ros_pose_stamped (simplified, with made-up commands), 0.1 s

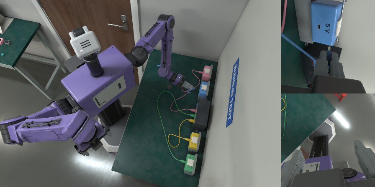R 377 -195 630, 0 0 -100, 0 -100 0, 94. L 318 490 104, 90 35 -26, 26 5 96, 8. Base. Camera 625 -149 1381, -35 25 -90, 65 76 -5
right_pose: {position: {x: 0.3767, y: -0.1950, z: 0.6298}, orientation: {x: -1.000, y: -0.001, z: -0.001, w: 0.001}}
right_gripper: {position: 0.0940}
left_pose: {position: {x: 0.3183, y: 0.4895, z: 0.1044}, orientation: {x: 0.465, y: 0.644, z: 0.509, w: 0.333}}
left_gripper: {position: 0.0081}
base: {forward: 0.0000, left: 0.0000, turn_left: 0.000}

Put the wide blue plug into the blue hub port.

right_pose: {position: {x: 0.3771, y: -0.1948, z: 0.6297}, orientation: {x: -1.000, y: -0.001, z: -0.001, w: 0.001}}
left_pose: {position: {x: 0.3669, y: 0.4426, z: 0.1011}, orientation: {x: 0.545, y: 0.491, z: 0.454, w: 0.505}}
left_gripper: {position: 0.0001}
base: {forward: 0.0003, left: 0.0000, turn_left: 0.000}
